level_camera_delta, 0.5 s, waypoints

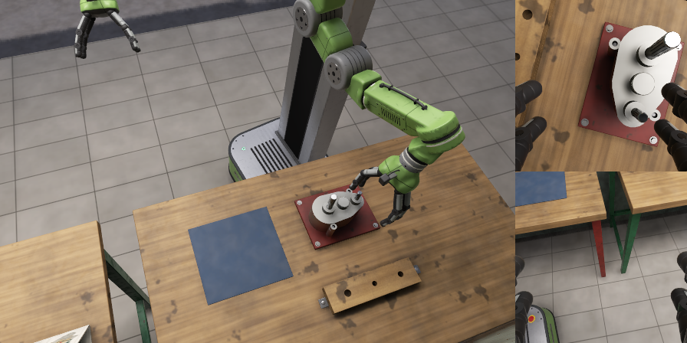R -375 730 810, 16 67 -72, -98 4 -18, 126, tips 18 -74 147, 18 74 147, -18 74 147, -18 -74 147. L 337 853 425, -31 93 -20, -53 0 85, 102, tips 19 60 147, 18 -59 147, -18 -59 147, -18 59 147. Base. Camera 1019, 4 86 51, 100 -5 0

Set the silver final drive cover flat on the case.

R500500500500500500500 L548464479481480525501t500501500i500500500m500500500r500500500 B500500500
